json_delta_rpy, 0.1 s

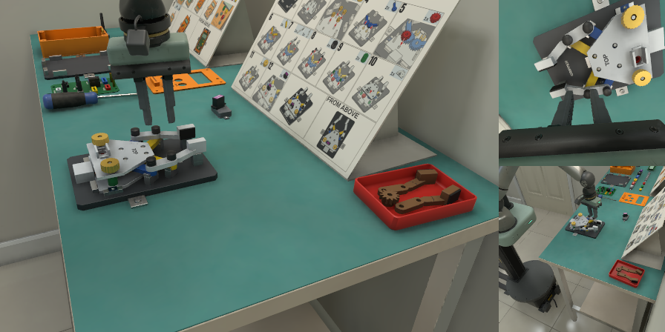R 555 219 74, 6 3 -100, -97 25 -5, 24. Camera 410 -401 363, 38 77 -52, 90 -43 3

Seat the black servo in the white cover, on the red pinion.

{"arm": {"position": {"x": 10.4, "y": 8.5, "z": -0.5}, "rotation": {"roll": -0.6, "pitch": -0.8, "yaw": 9.5}}}
